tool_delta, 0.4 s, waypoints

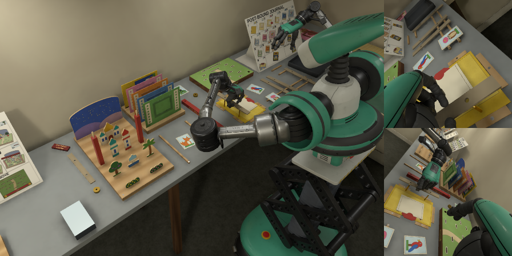R 445 766 1395, -23 97 -12, -86 -26 -43, 96, tips 15 -12 123, 24 105 125, 7 106 125, -10 40 66, -22 39 59. L 199 941 1162, 1 100 0, -76 1 -65, 9, tips 18 -30 107, 18 -63 108, 6 -45 62, -10 -43 56, -22 -42 51. Base. Camera 992, 0 68 73, 100 0 0

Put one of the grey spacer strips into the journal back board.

R500500500500500500499t500500500i500501500m500500500r500500500l500500499 L499501512500502503491t500495497i501507497m500500500r500501501l500500500 B500500500
